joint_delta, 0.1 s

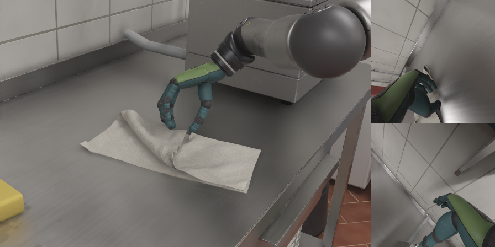R joints 98 16 -68 73 -120 93 -130, 663 -40 1239, 0 0 -100, 100 2 0, 96, tips 15 -12 123, 21 106 124, 4 106 125, -13 107 122, -28 104 102. L joints 67 47 -94 112 23 -85 71, 528 243 879, 2 38 -92, -100 -4 -4, 28, tips 15 -25 124, 21 -69 126, 4 -68 125, -13 -69 121, -28 -71 109. Camera 288 1147 1313, 23 -88 -42, -96 -28 7

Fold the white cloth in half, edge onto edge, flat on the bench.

L498500500499498501501498t500498500i500502500m500501500r500501500l500502500
